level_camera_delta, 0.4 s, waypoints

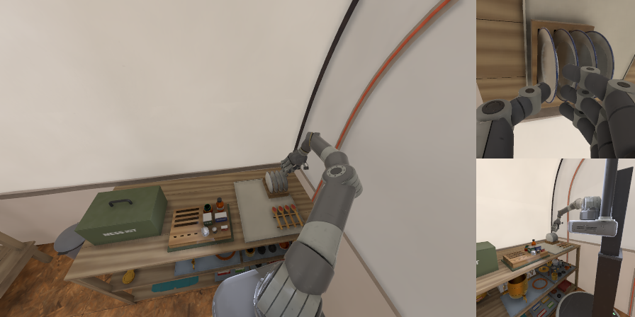R 339 760 774, -29 95 8, -94 -27 -21, 12, tips 0 -19 176, 30 17 178, 0 17 178, -30 17 178. Base. Camera 960, 0 64 76, 100 0 0

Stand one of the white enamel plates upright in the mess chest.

R492527501500500500499t500502500i500498500m500498500r500498500 B500500500
